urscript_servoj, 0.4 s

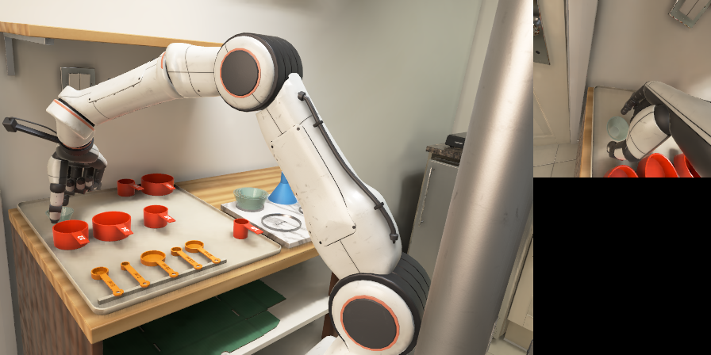R joints -11 32 80 -45 45 60, 819 90 930, 12 15 -98, 80 -60 1, 48, tips 22 19 177, 22 114 178, 9 62 105, -14 57 94, -30 55 84. Torso joints 430. Base. Camera -110 490 1328, 60 -75 -30, -76 -64 9
servoj([-0.1848, 0.5623, 1.3901, -0.7803, 0.7896, 1.0429])
rq_move(166)
set_thumb([0.022, 0.019, 0.177])
set_index([0.022, 0.114, 0.178])
set_middle([0.009, 0.062, 0.105])
set_ring([-0.014, 0.057, 0.094])
set_little([-0.030, 0.055, 0.084])
set_torso([0.430])
set_base([0.000, 0.000, 0.0000])

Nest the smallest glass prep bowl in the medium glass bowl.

servoj([-0.1822, 0.5630, 1.4004, -0.7744, 0.7719, 1.0533])
set_thumb([0.022, 0.020, 0.177])
set_middle([0.009, 0.062, 0.106])
